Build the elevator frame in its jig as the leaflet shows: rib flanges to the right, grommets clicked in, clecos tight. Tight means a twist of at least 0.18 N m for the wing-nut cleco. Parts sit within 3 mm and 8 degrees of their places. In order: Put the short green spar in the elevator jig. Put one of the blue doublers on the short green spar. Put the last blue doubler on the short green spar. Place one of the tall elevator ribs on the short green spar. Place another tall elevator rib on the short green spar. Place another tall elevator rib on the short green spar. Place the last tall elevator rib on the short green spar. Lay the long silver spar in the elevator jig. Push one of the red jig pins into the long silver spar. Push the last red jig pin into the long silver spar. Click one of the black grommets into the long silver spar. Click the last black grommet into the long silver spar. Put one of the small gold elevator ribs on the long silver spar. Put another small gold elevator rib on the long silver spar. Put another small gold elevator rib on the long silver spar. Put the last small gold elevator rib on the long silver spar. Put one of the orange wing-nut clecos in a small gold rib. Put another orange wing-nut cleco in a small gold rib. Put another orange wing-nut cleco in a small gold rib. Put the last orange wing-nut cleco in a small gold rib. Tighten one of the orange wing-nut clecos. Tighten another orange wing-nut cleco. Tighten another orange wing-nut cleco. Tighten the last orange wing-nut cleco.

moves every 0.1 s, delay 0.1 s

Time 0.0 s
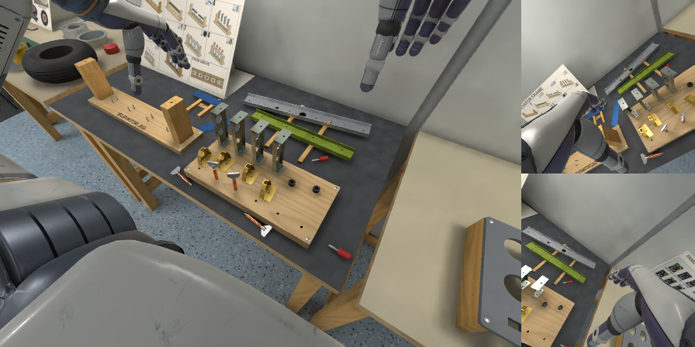C553 R540538322500600500556500583096t515488623i521606624m504606625r487607622l472604602e595507258 L453560354500600500445500417096t515512623i521394624m504394625r487393622l472396602e383565305

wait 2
Li501500500r500511501l500502501
Li502500500m501500500r500542494l502524507
Lm502500500r502564467l506554496
Li502500500r503552448l507561468
Lr502524456l504538454
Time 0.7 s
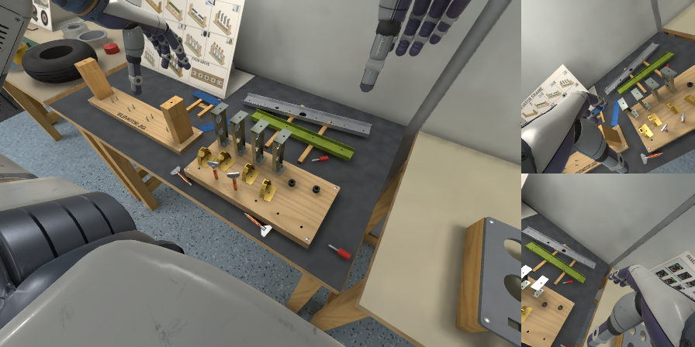C553 R540538322500600500556500583096t515488623i521606624m504606625r487607622l472604602e595507258 L453560354500600500445500417096t515512623i523395624m505394625r488436614l474422609e383565305

Ll502512463
Lr500500495l500500483
Lr500499495l501500494
R500498500 L500498500r500499496
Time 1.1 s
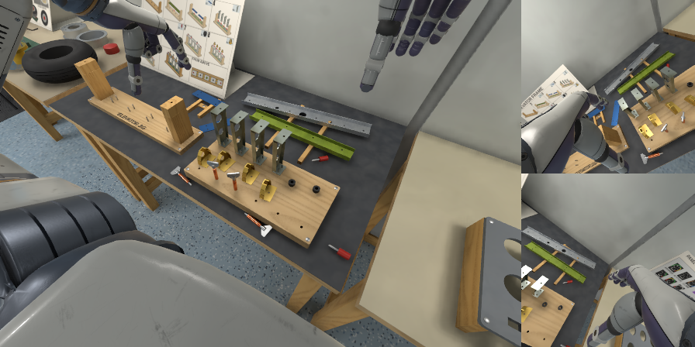C553 R540538322500600500556500583096t515488623i521606624m504606625r487607622l472604602e595507258 L453560354500600500445500417096t515512623i524395624m506394625r490460570l479461562e383565305

R500494500e500494500 L500494500e500494500
R500487500e500487500 L500487500e500487499
R500481500e500481500 L500481500e500481500
R500476499e499478500 L500476500e501477502
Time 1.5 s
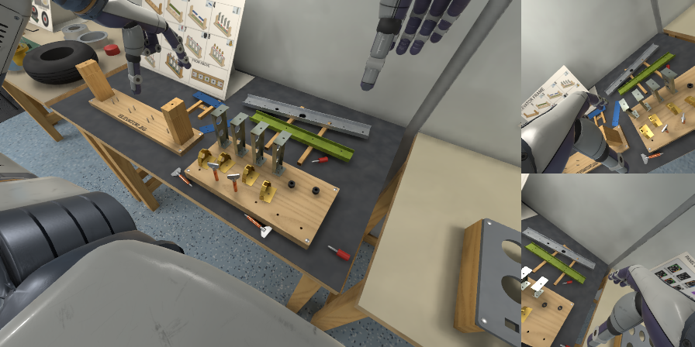C553 R540537322500600500556500583096t515488623i521606624m504606625r487607622l472604602e595507257 L453560354500600500445500417096t515512623i524395624m506394625r490460567l479461559e383565305

R500475500e499477499 L500475500e501476502
R500478500e499478500 L500478500e500478501
R500478500e500478500 L500478500e500478501
R500478500e500478500 L500478500e500478500
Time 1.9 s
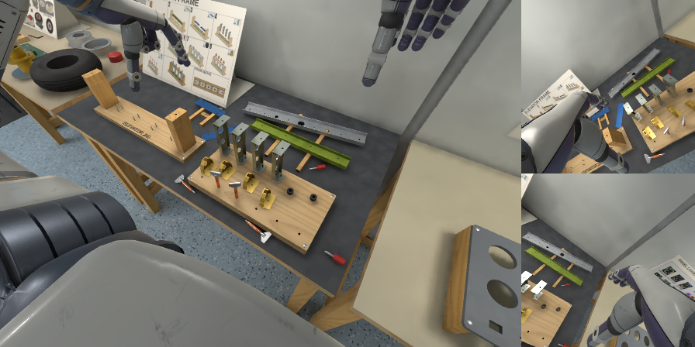C553 R540536322500600500556500583096t515488623i521606624m504606625r487607622l472604602e595506257 L453558354500600500445500417096t515512623i524395624m506394625r490460567l479461559e383564306

R500478500e500478500 L500478499e500478500
R500479500e500479500 L500479499e500479500
R500479500e500480500 L500479500e500480500
R500480500e500480500 L500480501e500480500
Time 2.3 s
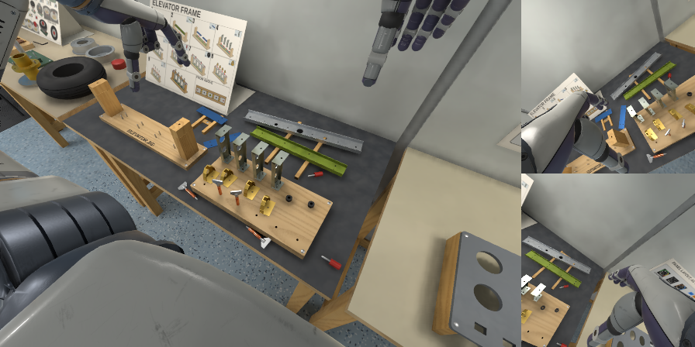C553 R540536322500600500556500583096t515488623i521606624m504606625r487607622l472604602e595506257 L453558354500600500445500417096t515512623i524395624m506394625r490460567l479461559e383564306

R500480500e500480500 L500480500e500480500
R500481500e500480500 L500482500e500481499
R500480500e500480500 L500480500e500480500
R500481500e500480500 L500480500e500480500
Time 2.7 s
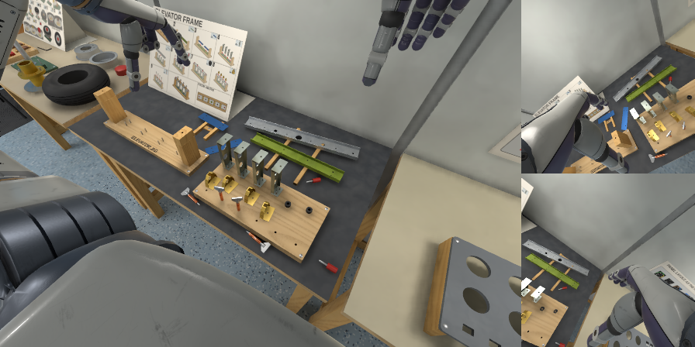C553 R540536322500600500556500583096t515488623i521606624m504606625r487607622l472604602e595506257 L453558354500600500445500417096t515512623i524395624m506394625r490460567l479461559e383564306

R500481500e501481500 L500481500e500481499
R500484500e501482501 L500485500e499482497
R500490500e502487501 L500490500e499487497
hold
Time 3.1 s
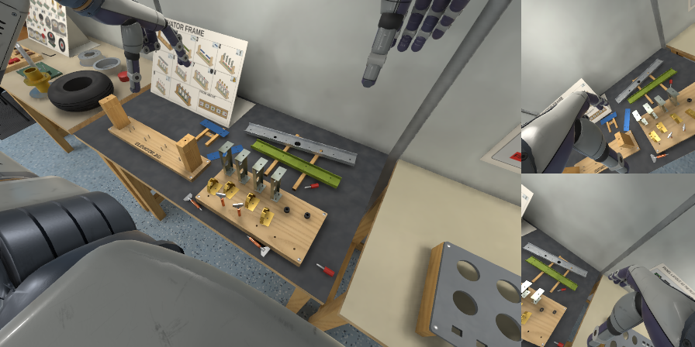C553 R540537322500600500556500583096t515488623i521606624m504606625r487607622l472604602e595506258 L453559354500600500444500417096t515512623i524395624m506394625r490460567l479461559e383564306

hold
hold
hold
hold
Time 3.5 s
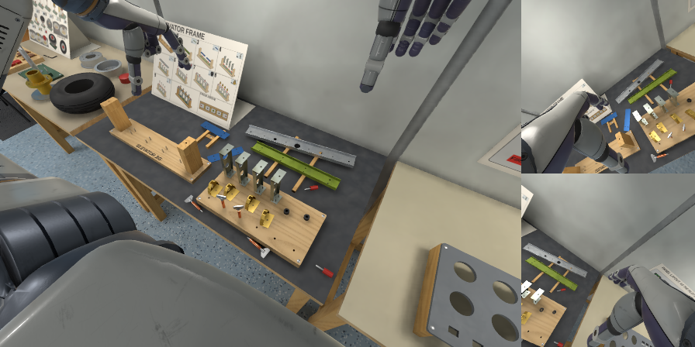C553 R540538322500600500556500583096t515488623i521606624m504606625r487607622l472604602e595507258 L453560354500600500445500417096t515512623i524395624m506394625r490460567l479461559e383565305

B500502499
B500510493
B500523483
B499536473
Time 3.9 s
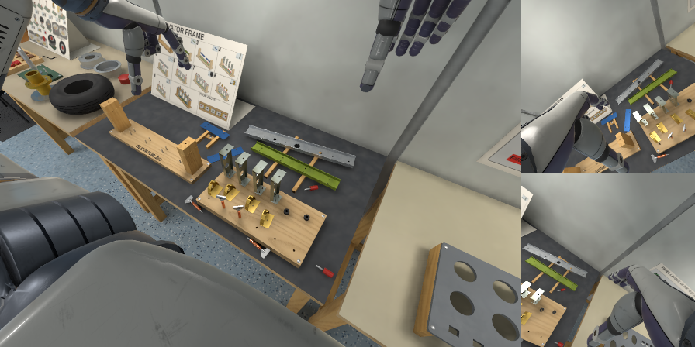C552 R540538322500600500556500583096t515488623i521606624m504606625r487607622l472604602e595507258 L452560354500600500445500417096t515512623i524395624m506394625r490460567l479461559e382565306

B498548465
B497556459
B495561455
B493559456
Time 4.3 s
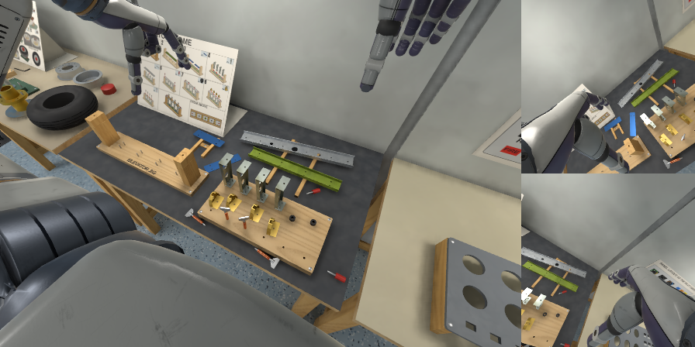C553 R540538322500600500555500583096t515488623i521606624m504606625r487607622l472604602e595507258 L453560354500600500445500417096t515512623i524395624m506394625r490460567l479461559e383565305

B492556458
B492547464
B492536472
B494524481
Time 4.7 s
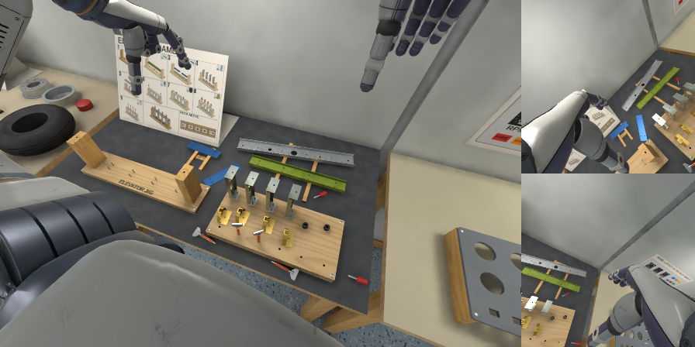C553 R540538322500600500556500583096t515488623i521606624m504606625r487607622l472604602e596507257 L453560354500600500444500417096t515512623i524395624m506394625r490460567l479461559e384565305

B497511491
hold
hold
hold
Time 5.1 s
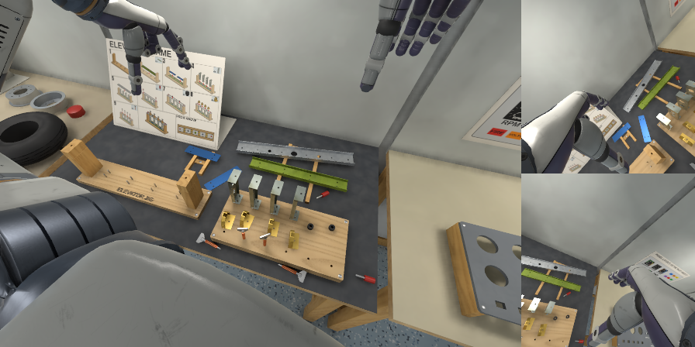C553 R540538322500600500556500583096t515488623i521606624m504606625r487607622l472604602e596507257 L453560354500600500444500417096t515512623i524395624m506394625r490460567l479461559e384565305

hold
hold
hold
hold
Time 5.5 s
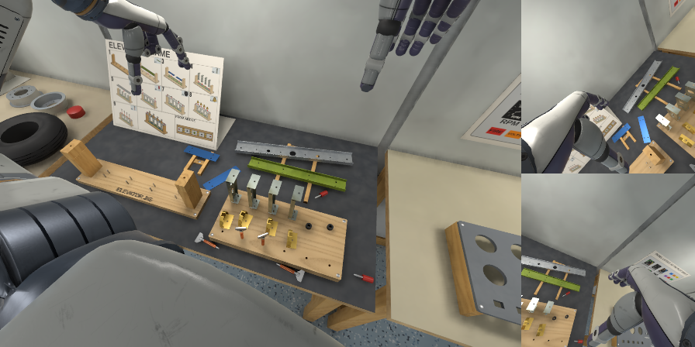C553 R540538322500600500556500583096t515488623i521606624m504606625r487607622l472604602e595507258 L453560354500600500445500417096t515512623i524395624m506394625r490460567l479461559e383565305

hold
hold
hold
hold
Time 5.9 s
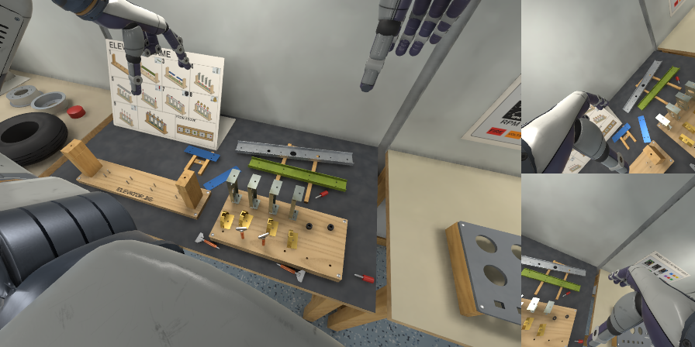C553 R540538322500600500556500583096t515488623i521606624m504606625r487607622l472604602e595507258 L453560354500600500445500417096t515512623i524395624m506394625r490460567l479461559e383565305

Le502505503
Le505507506
Le506507507
Le505507506
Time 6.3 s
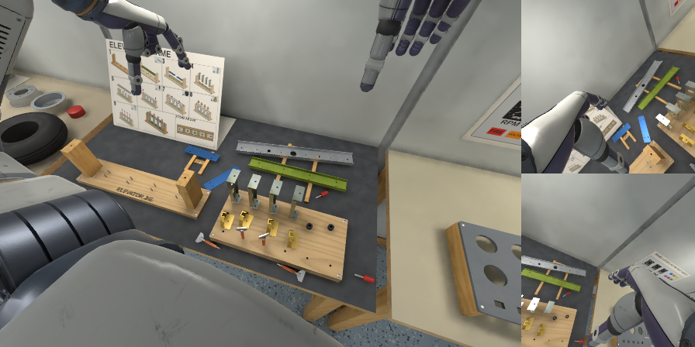C553 R540538322500600500556500583096t515488623i521606624m504606625r487607622l472604602e596507258 L453560354500600500445500417096t515512623i524395624m506394625r490460567l479461559e384567306

Le506508507
Le507508508
Le507509508
Le507510508
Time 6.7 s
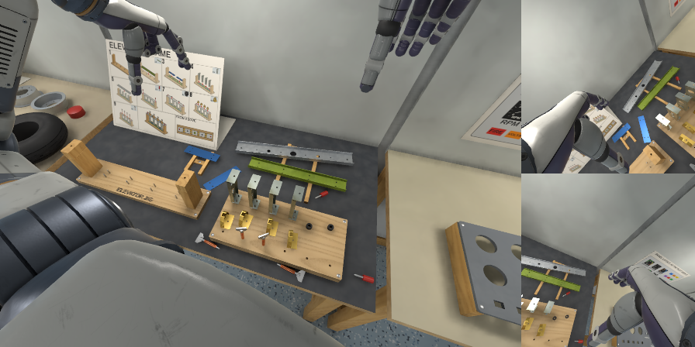C553 R540538322500600500556500583096t515488623i521606624m504606625r487607622l472604602e595507258 L453560354500600500445500417096t515512623i524395624m506394625r490460567l479461559e386570309

Le508509508
Le508510508
Le510510509
Le511511510
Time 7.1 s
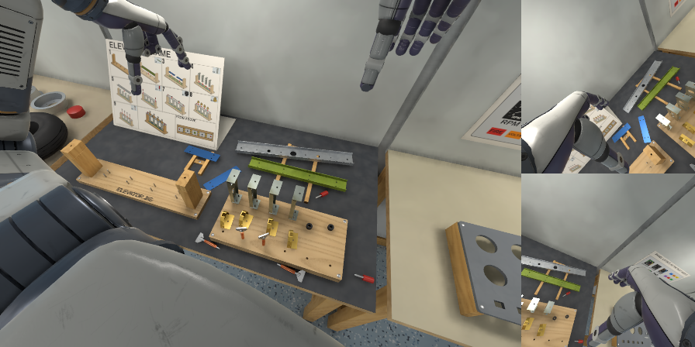C553 R540538322500600500556500583096t515488623i521606624m504606625r487607622l472604602e595507258 L453560354500600500445500417096t515512623i524395624m506394625r490460567l479461559e390574313

R504500497 L504504501t500490501i500514501m500511500
R512500490e511494484 L511514503t500488501i500515501m500512500e499503498
R523500481e520491473 L520524505t500487501i500513500m500512500e495501493
R532499472 L528532506t500488500i500510500m500512500e496502494
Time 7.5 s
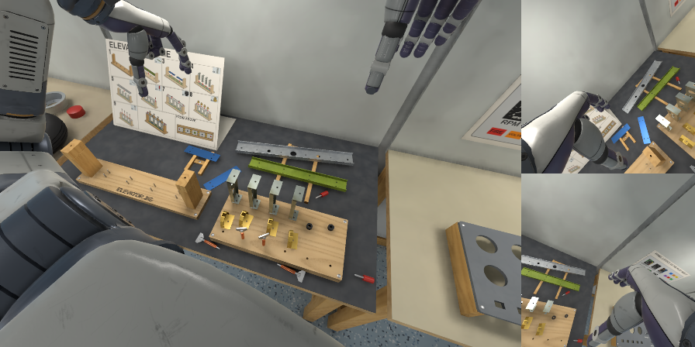C553 R542538320500600500556500583096t515488623i521606624m504606625r487607622l472604602e598506255 L455563354500600500445500417084t515504624i524407626m506402625r490460567l479461559e392577314

R539499468 L533537507t500489500i500505500m500511500
R542500467 L536541508t500495500i500505500m500505500
R543501466 L536543510i500501500e500496502
R543500465 L536543510t500493500i500505500m500503500r500500498l500500499e501488506
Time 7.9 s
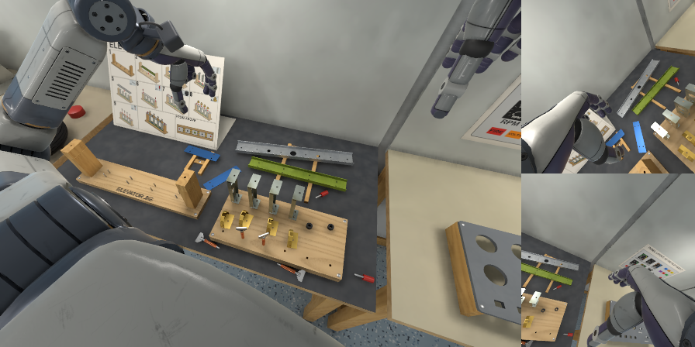C553 R557537308500600501556500583096t515488623i521606624m504606625r487607622l472604602e611507241 L468578358500600500445499417061t515492624i524415625m506415625r490460567l479461559e391576313

R540500466 L534541509501499499500t500498500i500501500m500502500r500500499l500500501e501478509
R535500470 L529536508t500492500i500504500m500505500r500500499l500500499e507490512
R532500473 L526533508500499499500t500502500i500499500m501500500r500500501l500500501e519519515
R535500472 L530535510500499499500t500502500e529542516
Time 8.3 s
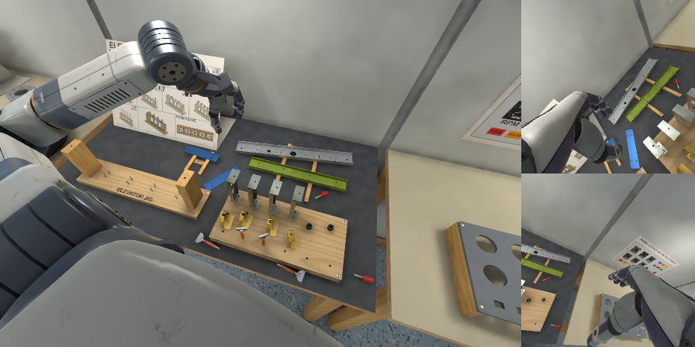C553 R576538293500600501555500583096t515488623i521606624m504606625r487607622l472604602e625516219 L483597362499600500445500416053t515487625i524419625m506418625r490460566l479461559e394574319

R539500470 L534540511i500498500m500499500
R542500467 L536541510501498500500
R544500464 L536542510501496500500
R543500463e505523450 L535542510501496500500
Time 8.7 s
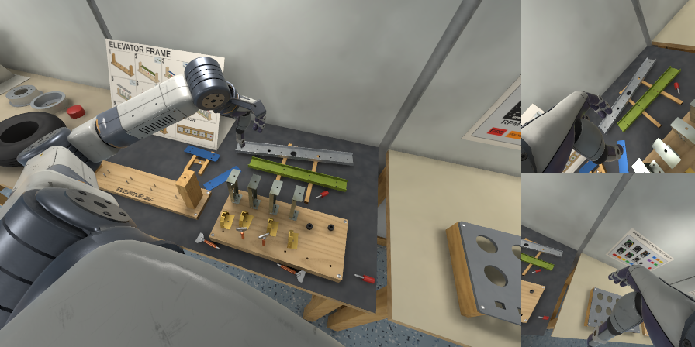C553 R591538281500600500555500583096t515488623i521606624m504606625r487607622l472604602e630523204 L495611366500600499447500415057t515489624i524417625m506417625r490460566l478461560e406589323

R542500464 L534542511501496500500
R541500465 L534542513501495500500
R542500466 L534543514500494500500
R543500466 L534542514500493500500
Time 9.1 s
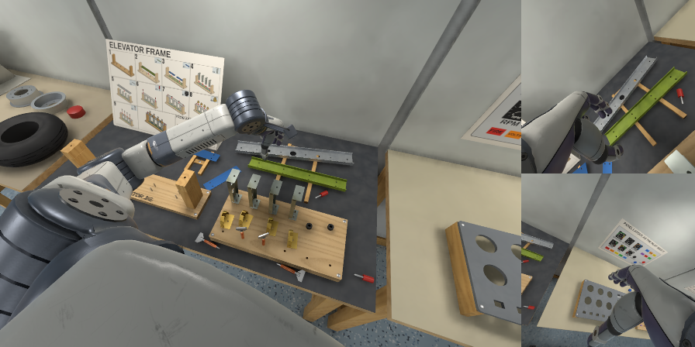C553 R609538265500600500555500583096t515488623i521606624m504606625r487607622l472604602e631533184 L510629371500600500452500412058t515490624i524417625m506417625r490460566l478461560e422603325

R543500465 L534542514501492500500
R542500465 L532540514501492499500
R542500465 L530539514501492500500
R540500467 L525533512501493500500
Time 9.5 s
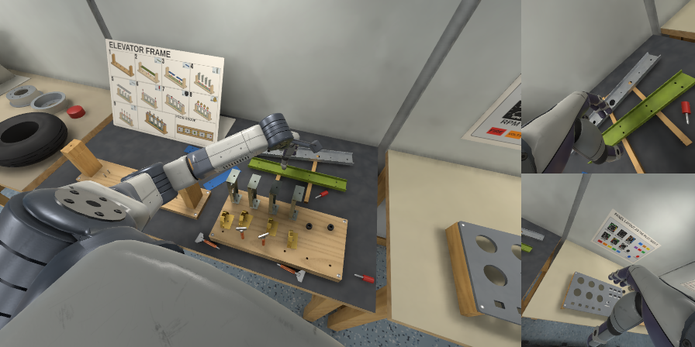C553 R627538251500600500555500583096t515488623i521606624m504606625r487607622l472604602e628543169 L525647377500600500461500408058t515490624i524417625m506417625r490460566l478461560e439613323

R536500471 L519525510501494500500
R529500477 L510516506
R521500483
R511499490
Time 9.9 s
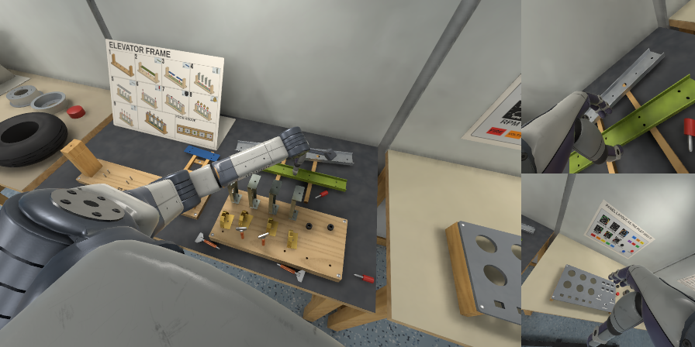C553 R643538238499600500555500583096t515488623i521606624m504606625r487607622l472604602e624548160 L534658380499600500469500405058t515490624i524417625m506417625r490460566l478461560e450616322

R503499496 L498500501
hold
hold
L500509501
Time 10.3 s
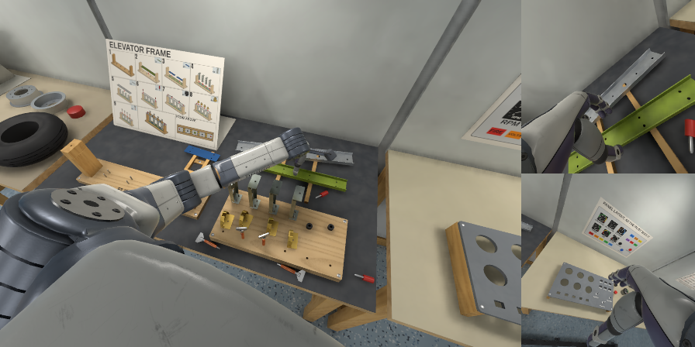C553 R646538235500600500556500583096t515488623i521606624m504606625r487607622l472604602e624549159 L534658381500600501469501405058t515490624i524417625m506417625r490460566l478461560e451617322

L500517501
R500500500 L500520500499499499500
L500519500
L500517500500500500500
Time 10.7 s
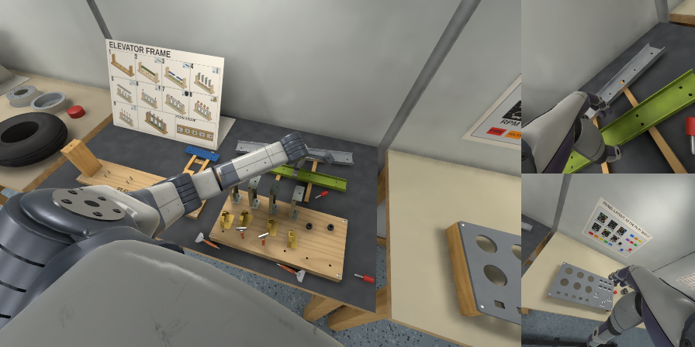C553 R646538235500600500556500583096t515488623i521606624m504606625r487607622l472604602e624549159 L534664381500600500470500405058t515490624i524417625m506417625r490460566l478461560e451618320

L500513500e500500500
L500507500
hold
hold
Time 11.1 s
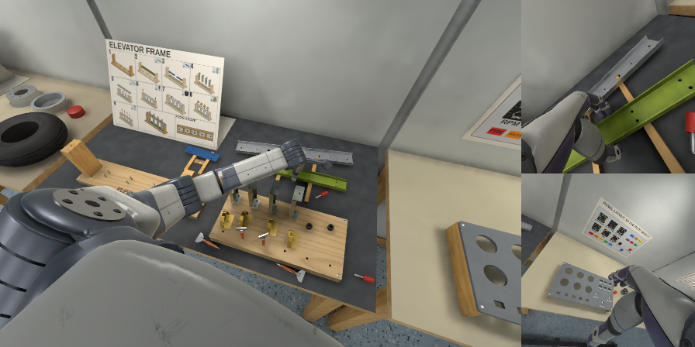C553 R646538235500600500556500583096t515488623i521606624m504606625r487607622l472604602e624549159 L534670381500600500470500405058t515490624i524417625m506417625r490460566l478461560e451618320

Lt500495500i500505500m500505500
hold
Lt500495500i500505500m500505500
Lt500496500i500505500m500505500
Lt500496500i500505500m500505500
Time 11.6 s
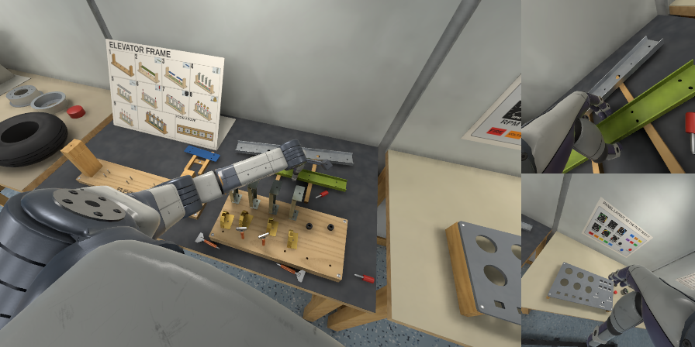C553 R646538235500600500556500583096t515488623i521606624m504606625r487607622l472604602e624549159 L534670381500600500470500405048t515485625i524422626m506421625r490460566l478461560e451618320

Lt500496500i500505500m500505500
Lt500500499i500501500m500501500
Lt501489498i499505499m500505498r500500498l501500499
Lt501478496i499510498m500509497r500500497l501500497
Lt502471493i499514497m500513496
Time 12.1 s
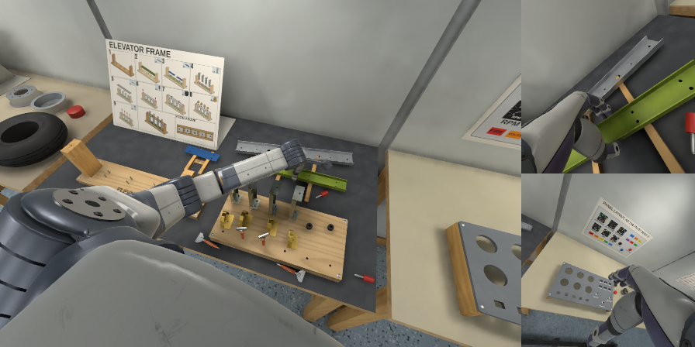C553 R646538235500600500556500583096t515488623i521606624m504606625r487607622l472604602e624549159 L534670381500600500470500405042t515483624i524426625m506426625r490460566l479461559e451618320

Lr500500497l501500497
Lt502471492i498516496m500515495r500500497l501500497
hold
Lr500500497l500500498
Lm499515496l500500498
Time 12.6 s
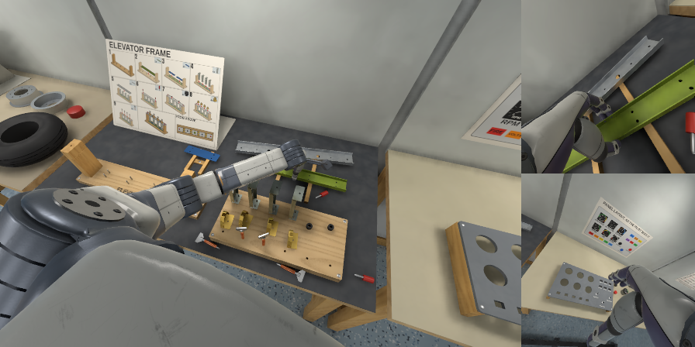C553 R646538235500600500556500583096t515488623i521606624m504606625r487607622l472604602e624549159 L534670381500600500470500405040t515481624i524426625m507426625r490460561l479461555e451618320

L500499500
L499491500i499515497r500499497l500499498
L497483500
L488477501
L477476500
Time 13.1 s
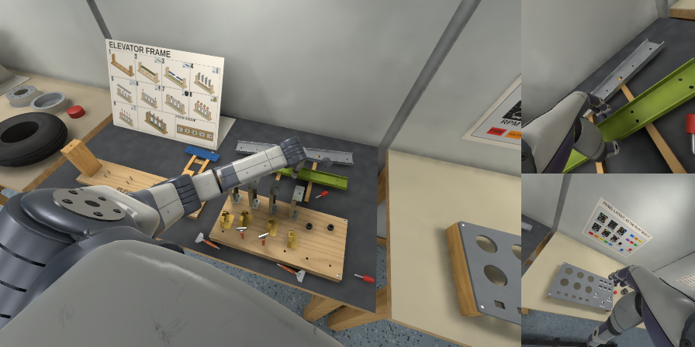C553 R646538235500600500556500583096t515488623i521606624m504606625r487607622l472604602e624549159 L533666381500600500470500405040t515481624i524427625m506426625r490459558l479460552e450618320

L465473500t503471492r500499499l500499499
L458471500
L454470501
L455470500r499499499l500499500
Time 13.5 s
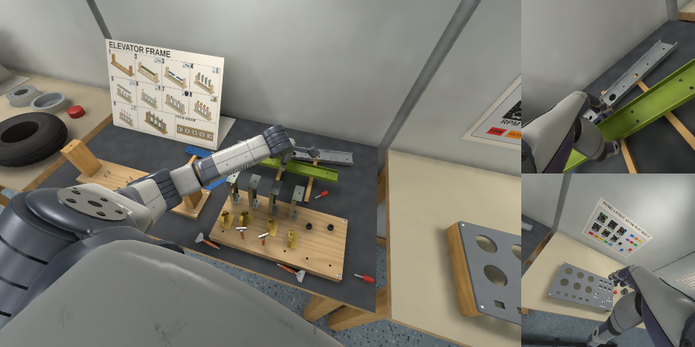C553 R646538235500600500556500583096t515488623i521606624m504606625r487607622l472604602e624549159 L520655381500600501470501405040t515481624i524427625m506426625r490458557l478459551e437614321

L455470500
L455471501e457473499
L453473502e456468498
L451474503
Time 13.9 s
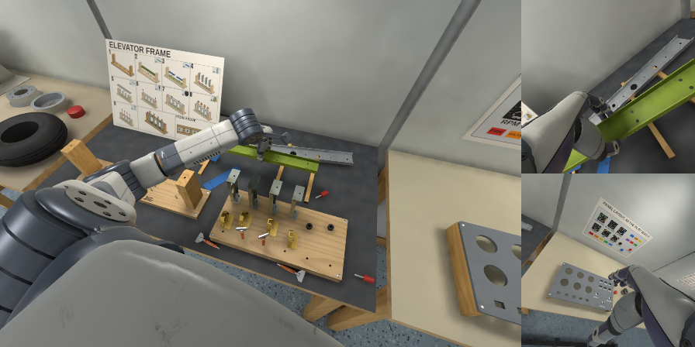C553 R646538235500600500556500583096t515488623i521606624m504606625r487607622l472604602e624549159 L501642381500600501469501405040t515481624i524427625m506426625r490458556l478458551e419605321

L450478504
L450482505
L448486506
L450489507
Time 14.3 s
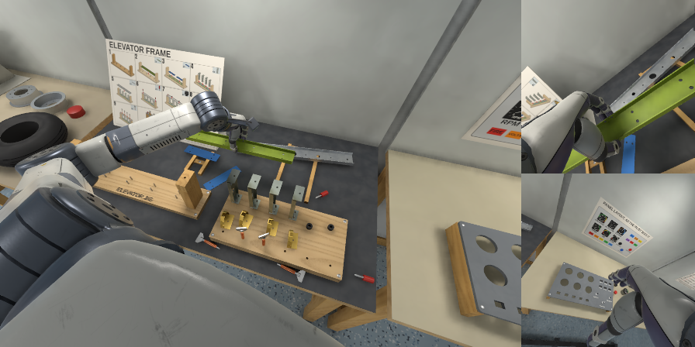C553 R646538235500600500556500583096t515488623i521606624m504606625r487607622l472604602e624549159 L479633383500600500469500405040t515481624i524427625m506426625r490458556l478458551e400588317

L459493507500499500500
L470496506e489436503
L477499506e502418511
L479499505e511421513
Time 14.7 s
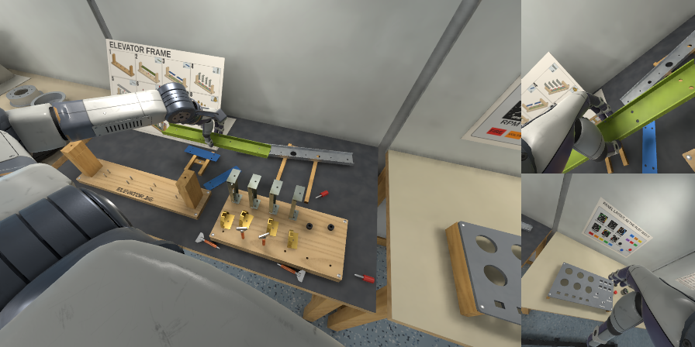C553 R646538235500600500556500583096t515488623i521606624m504606625r487607622l472604602e624549159 L462630386500600500470500405040t515481624i524427625m506426625r490458556l478458551e389563314

L469500508e511441505
L457504510499500501500
L448507513
L447511514
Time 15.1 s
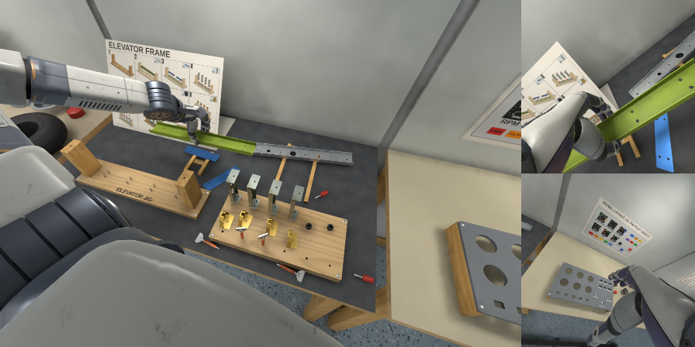C553 R646538235500600500556500583096t515488623i521606624m504606625r487607622l472604602e623549159 L448631389500600500470500405040t515481624i524427625m506426625r490458556l478458551e392536317

L448514513
L450516510
L451518505
L452520499
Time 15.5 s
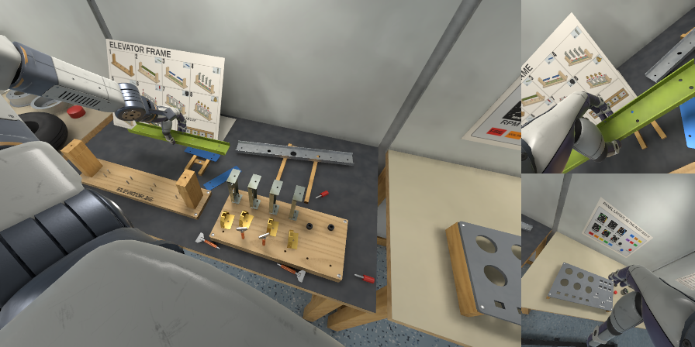C553 R646538235500600500556500583096t515488623i521606624m504606625r487607622l472604602e624549159 L426637394500600499470499405040t515481624i524427625m506426625r490458556l478458551e397528320

L454523491e494514500
L456525483501499500500e480522489
L461526474
L468526467
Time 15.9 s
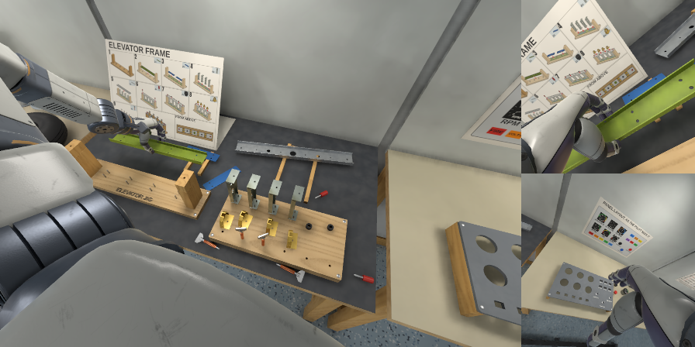C553 R646538235500600500556500583096t515488623i521606624m504606625r487607622l472604602e623549159 L406646390500600500470500404040t515481624i524427625m506426625r490458556l478458551e396532321

L477526463
L483523462
L488519466
L491514473
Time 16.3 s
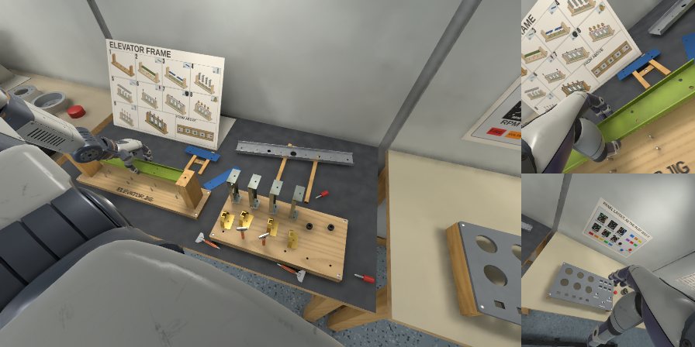C553 R646538235500600500556500583096t515488623i521606624m504606625r487607622l472604602e624549159 L395657375500600501471501404040t515481624i524427625m506426625r490458556l478458551e390538314

L494509483
hold
hold
hold
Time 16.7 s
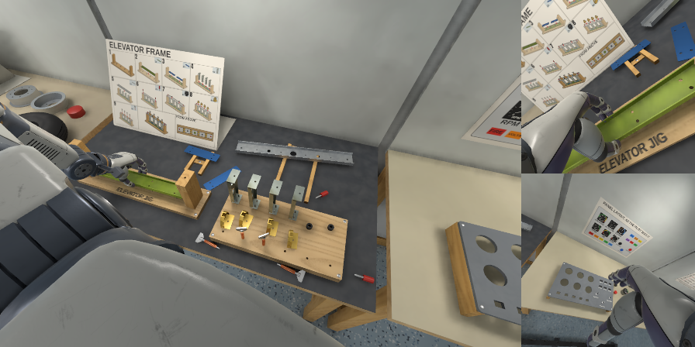C553 R646538235500600500556500583096t515488623i521606624m504606625r487607622l472604602e624549159 L393662368500600501471501404040t515481624i524427625m506426625r490458556l478458551e389539314

hold
L500502499
L501505499500501500500
L501506499
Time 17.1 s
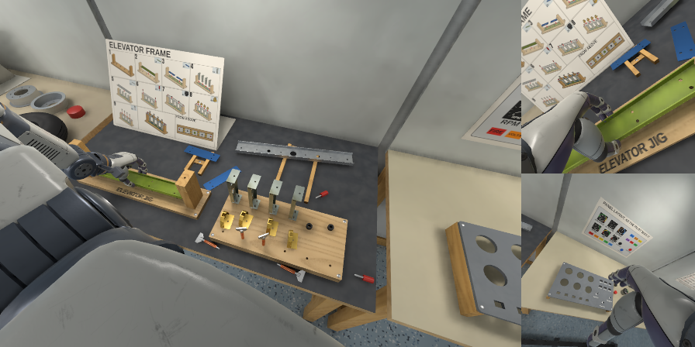C553 R646538235500600500556500583096t515488623i521606624m504606625r487607622l472604602e624549159 L393662368499600500471500404040t515481624i524427625m506426625r490458556l478458551e389539314

L501505500
L501505500
L501505500
L500505500
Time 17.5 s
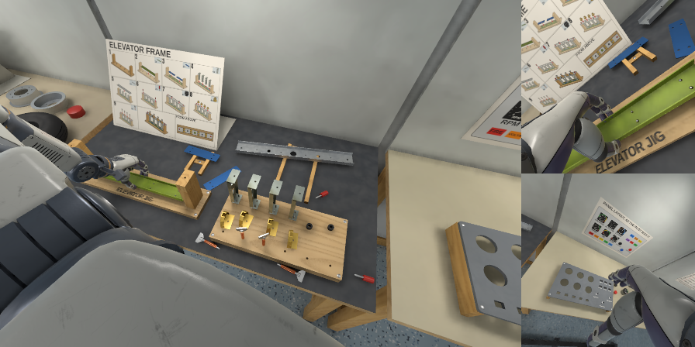C553 R646538235500600500556500583096t515488623i521606624m504606625r487607622l472604602e624549159 L393665367499600500470500405040t515481624i524427625m506426625r490458556l478458551e388542314

L500505500
L500505500
L500505500
L500505500
